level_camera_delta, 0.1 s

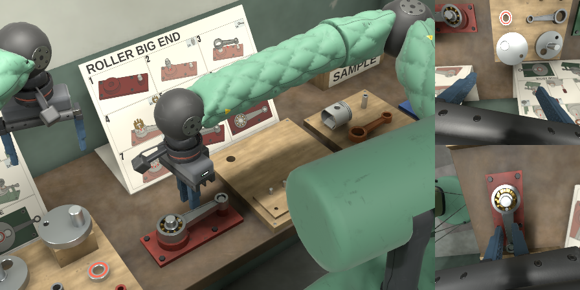R -94 794 766, 0 100 0, -66 0 75, 17. L -340 661 772, -5 100 0, -94 -5 -33, 110. Camera 1743, -3 65 76, 100 5 0

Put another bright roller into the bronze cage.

R544503523500486500500 L501500499500500500500
